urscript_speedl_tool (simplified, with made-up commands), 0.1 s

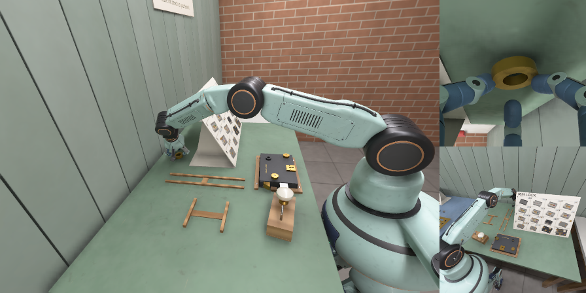R -233 489 842, -4 82 57, -89 -29 36, 30, tips 0 -28 146, 24 16 146, -10 6 140. Base. Camera 524, -3 49 87, 100 6 0

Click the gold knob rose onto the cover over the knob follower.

speedl(in_tool([-0.011, -0.001, -0.013, 0.00, 0.00, 0.00]), a=5)
rq_move(232)
set_thumb([0.000, 0.000, 0.000])
set_index([0.000, 0.000, 0.000])
set_middle([0.000, 0.000, 0.010])
set_base([0.000, 0.000, 0.00])
